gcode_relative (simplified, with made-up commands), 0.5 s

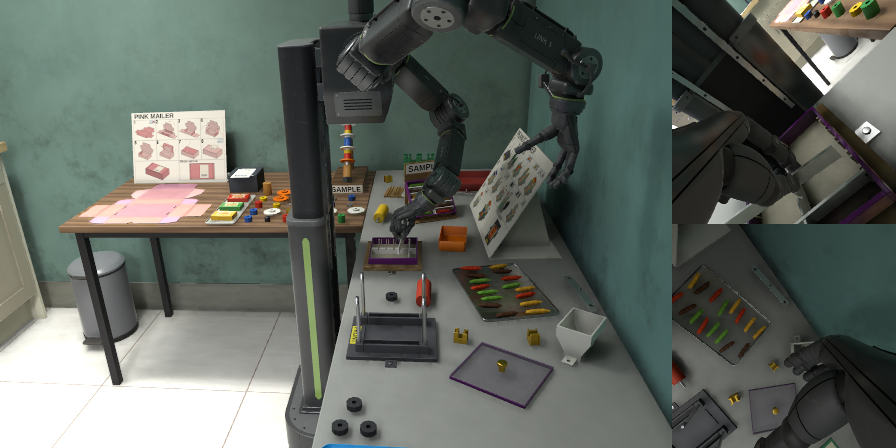R 421 -360 376, -70 -12 -71, 70 13 -71, 81, tips 13 -10 103, 18 89 104, 3 90 105, -11 90 102, -24 88 86. L 145 17 59, -12 -4 -99, 99 -2 -12, 0, tips 12 -35 104, 20 -43 105, 5 -45 105, -8 -35 47, -18 -35 42. Base. Camera 178 -1492 716, -13 92 -37, 99 12 -6

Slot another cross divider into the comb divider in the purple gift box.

T2 G91 G1 X-0.8 Y5.2 Z-7.8 A-0.1 B0.5 C4.3 S0.5
